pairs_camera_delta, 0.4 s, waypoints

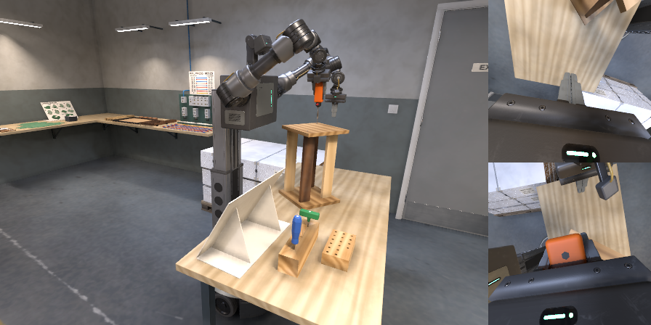R 407 -378 1447, 22 74 64, 88 14 -46, 42. L 532 -283 1591, 0 95 30, -88 -15 46, 0. Base. Camera 636, 1 -95 -30

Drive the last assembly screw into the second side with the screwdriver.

R: position x=+3 y=+19 z=+6 rotation rx=-0.2 ry=+1.8 rz=+1.5 grip=-10 | L: position x=+2 y=+1 z=+0 rotation rx=-0.4 ry=+0.8 rz=+0.4 grip=+5 | base forward=+0 left=+0 turn_left=+0.0
